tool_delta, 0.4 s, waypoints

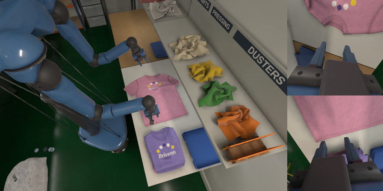R 40 898 368, 14 99 3, 97 -15 21, 47. L -23 823 801, 34 94 7, -92 35 -19, 46. Base. Camera 1002, -3 86 51, 100 3 0

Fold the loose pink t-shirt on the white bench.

R497503547516500497500 L523556608460501505499 B500500500
